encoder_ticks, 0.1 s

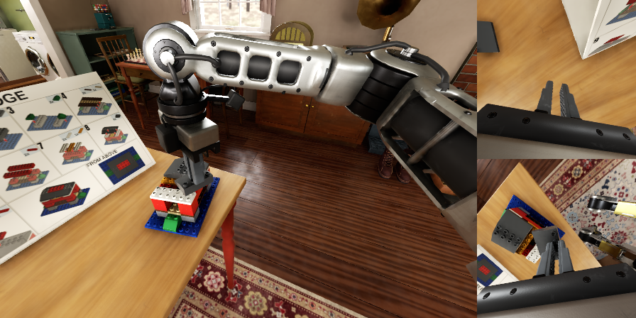R joints 98 19 -83 96 -81 98 -35, 411 -23 155, 0 0 -100, -92 -40 0, 9. L joints 85 90 -77 104 -88 97 16, 351 471 107, 0 -1 -100, 4 -100 1, 15. Torso joints 303. Base. Camera 123 -24 409, 76 -22 -62, -28 -96 0
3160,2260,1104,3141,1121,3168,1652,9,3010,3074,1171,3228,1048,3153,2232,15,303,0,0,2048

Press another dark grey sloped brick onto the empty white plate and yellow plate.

3156,2218,1103,3078,1109,3170,1522,0,2990,3071,1171,3116,1026,3134,2155,15,303,0,0,2048
